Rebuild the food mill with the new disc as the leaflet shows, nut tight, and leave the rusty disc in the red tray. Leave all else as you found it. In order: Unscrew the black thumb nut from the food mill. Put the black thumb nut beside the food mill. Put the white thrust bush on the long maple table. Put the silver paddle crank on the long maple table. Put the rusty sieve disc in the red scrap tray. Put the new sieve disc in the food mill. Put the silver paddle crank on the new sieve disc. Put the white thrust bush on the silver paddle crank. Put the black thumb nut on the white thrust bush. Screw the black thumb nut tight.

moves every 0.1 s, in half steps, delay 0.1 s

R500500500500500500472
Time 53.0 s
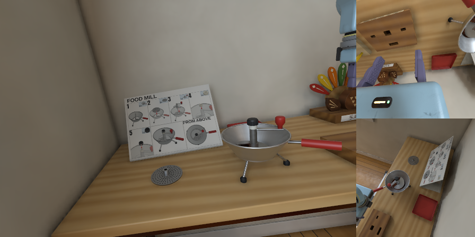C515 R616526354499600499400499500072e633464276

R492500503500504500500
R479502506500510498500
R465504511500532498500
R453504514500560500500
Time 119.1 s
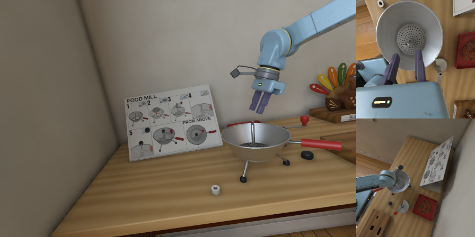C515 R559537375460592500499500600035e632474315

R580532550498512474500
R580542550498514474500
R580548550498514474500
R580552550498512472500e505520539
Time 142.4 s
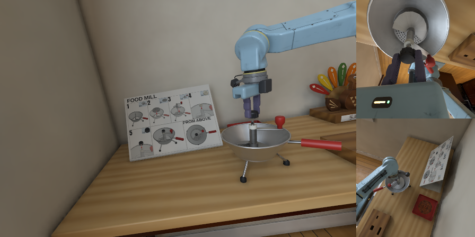C515 R558539369500600500585500552032e634490340

R500520500
R500516500
R500514500
R500516500
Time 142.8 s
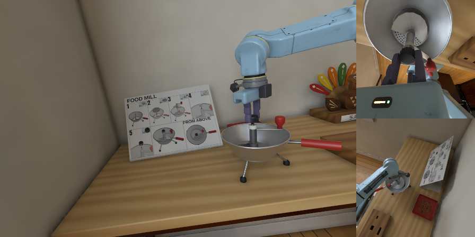C515 R558543369500600500584500554032e634491341

hold
hold
R502504496500524500500
R502504494500550500500
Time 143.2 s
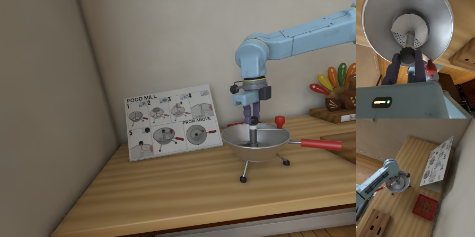C515 R558544370500600500584500554032e634492342

R503504490500576498500e487466461
R501504486500596500500e468442427
R499502486500604500500e462444421
R497502486500602500500e468464443
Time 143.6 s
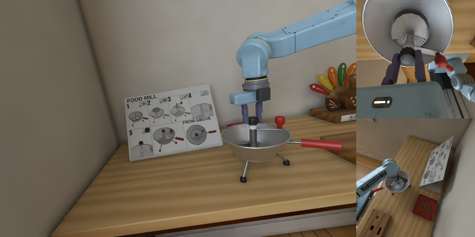C515 R558544368500600500600500502032e631485333

R495502488500602500500
R491502489500602500500
R489502491500600500500
R489502493500598502500
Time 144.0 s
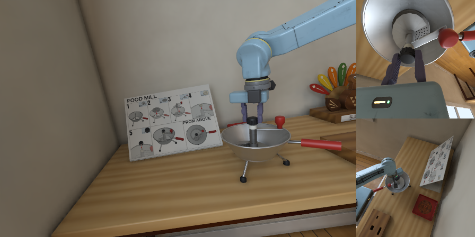C515 R557544365500600500573500432032e626479323

R486502495500600502500
R486502497500602502500
R484502499500606502500
R484502503500606502500
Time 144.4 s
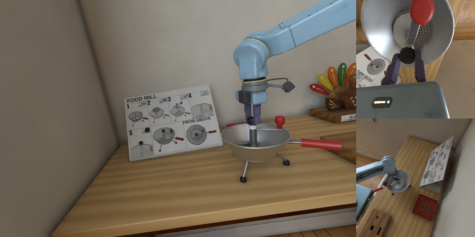C515 R555544364500600500506500400032e621477319

R486502505500604502500
R487502507500604502500e482502499
R489502509500606502500e482502501
R491502511500606500500e482502499
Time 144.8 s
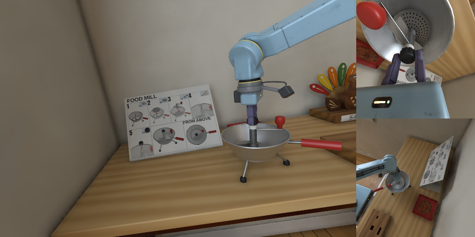C515 R552544365500600500433500426032e616477318

R493502513500604502500
R497502514500608502500
R499502514502610502500
R503504514502610502500
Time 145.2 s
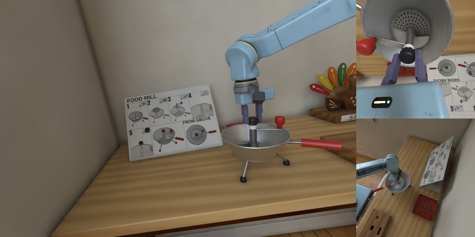C515 R550544367500600500400500497032e612478317

R505504512500608502500
R509504511500610502500
R511504509502610502500
R513504507502612502500
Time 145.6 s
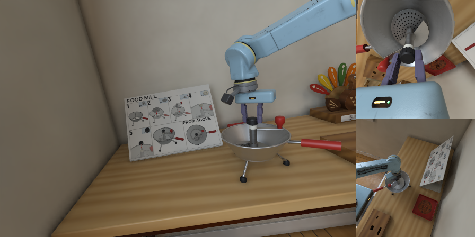C515 R552544370501600500430501572032e608478315

R514504505502610502500
R514504501502606502500
R514504497502604502500
R512504495504606500500e501492482
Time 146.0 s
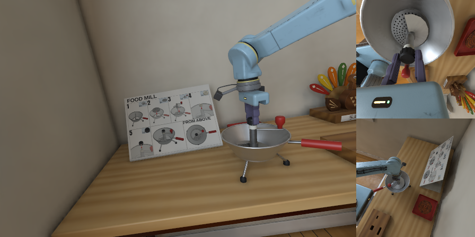C515 R555544371500600499507501600032e607477312

R513504493502604500500
R509504493502586500500
R507502492502564500500
R502502494502538500500
